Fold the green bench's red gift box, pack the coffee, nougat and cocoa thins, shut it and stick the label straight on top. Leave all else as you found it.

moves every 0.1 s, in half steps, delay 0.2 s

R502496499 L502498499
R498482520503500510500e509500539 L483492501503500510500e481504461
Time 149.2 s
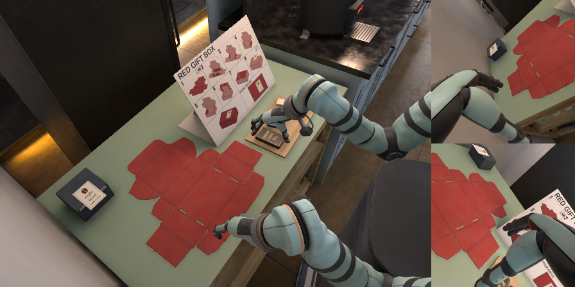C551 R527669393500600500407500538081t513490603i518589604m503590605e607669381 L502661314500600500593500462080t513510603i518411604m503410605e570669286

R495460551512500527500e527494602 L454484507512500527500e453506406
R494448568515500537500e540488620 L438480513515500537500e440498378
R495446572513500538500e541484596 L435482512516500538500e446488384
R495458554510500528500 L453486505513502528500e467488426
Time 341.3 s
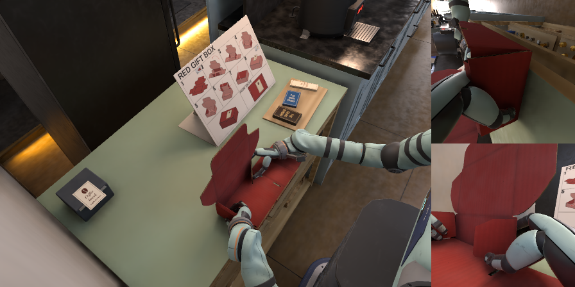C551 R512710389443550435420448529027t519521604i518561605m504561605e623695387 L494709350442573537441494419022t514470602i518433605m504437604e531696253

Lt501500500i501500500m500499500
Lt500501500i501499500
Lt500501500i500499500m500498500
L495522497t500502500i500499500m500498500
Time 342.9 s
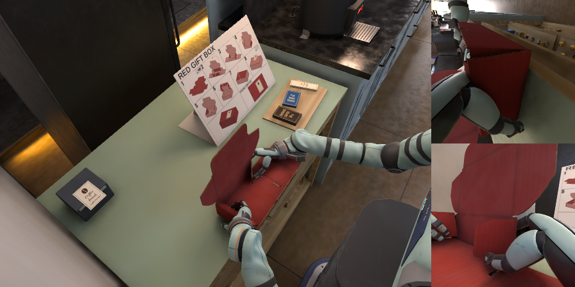C551 R512710389443550435420448529027t519521604i518561605m504561605e623695387 L494709350442572538441494420053t513492605i518423605m503429605e531696253

L494526499
L494528499507500512500
L494528499509500514500
L494530499i499502500
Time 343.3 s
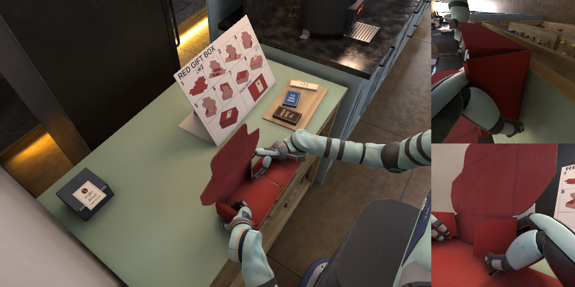C551 R512710389443550435420448529027t519521604i518561605m504561605e622695387 L495709350441571538441494420052t513492605i518424605m503429605e532696253

L493532501509502514500
R497500500500500500500 L497500500500500500500t500502499i499500500m500498500
Li500499500
Lt500502500i500498501
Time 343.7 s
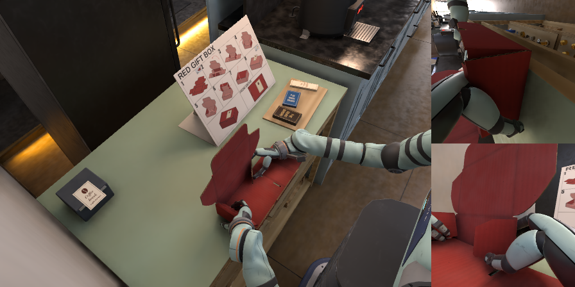C551 R513710389443550435420448530027t519521604i518561605m504561605e622695387 L495709350442572537441493420052t513492605i517425605m503429605e532696253

hold
hold
Li501500500
hold
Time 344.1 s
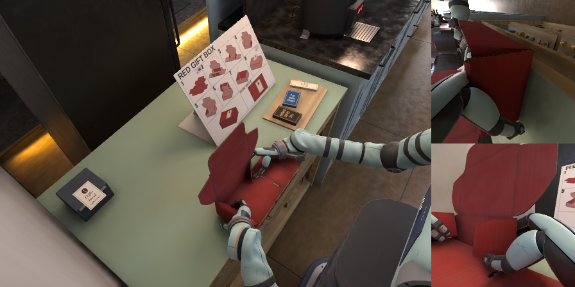C551 R512710389443550434420448530028t519520604i518561605m504561605e623695388 L494709351442572537441494419056t512494604i517422606m503427605e531696254

R502504499503500500500
R502508499504500502500
R502508499 Li500501499
hold
hold
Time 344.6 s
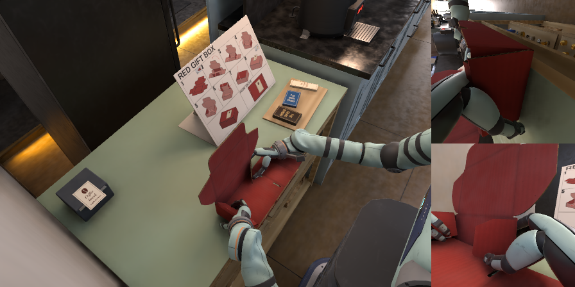C551 R512710389443550435420448529028t520521604i518561605m504561605e623695387 L494708351441572537441494419056t513494605i518422606m503427605e532696254

Li500501500
Li500503500m500501500
L499496498507502502500t500495500i500502501m500505500
L497486500515504503500t500491500
L500486503515504503500t500496499m500505500
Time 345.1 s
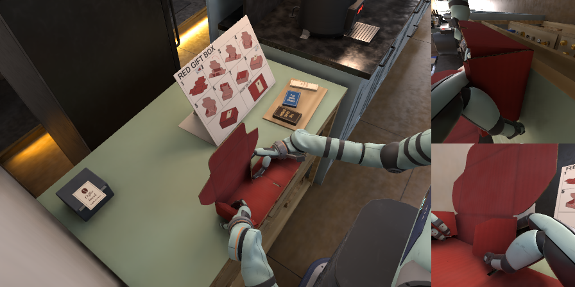C551 R512710389443550435420448529027t521521604i518561605m504561605e623695387 L494709351441572537441494419056t513494605i518423605m503427605e531696254

L504490505t500497500i499500500m500499500
L505496506t500501500m500501500
L504500505t501492499i500505500m500503499
L503506503t501482497i500513500m500507499
